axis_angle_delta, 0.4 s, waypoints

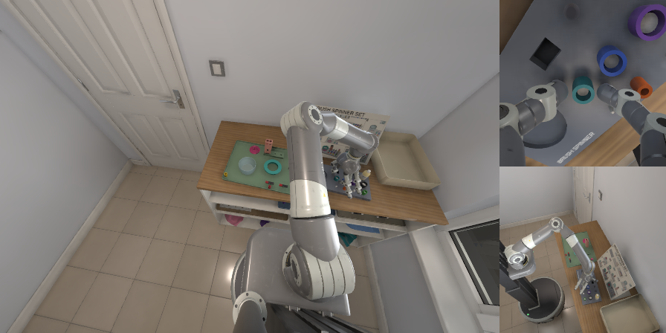R 551 -269 911, -3 -3 -100, -88 -48 4, 31, tips 0 -28 176, 30 123 158, 0 26 178, -30 123 158. Base. Camera 11 165 1723, 56 7 -83, 13 -99 0

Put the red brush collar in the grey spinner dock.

position: -0.4 1.6 3.1; rotation: 0.01 -1.00 0.03 0.5; gripper: 2.6; thumb: 0.0 0.3 0.0; index: 0.0 0.1 -0.1; middle: 0.0 -0.4 0.0; ring: 0.0 0.1 -0.1
base: 0.0 0.0 0.0
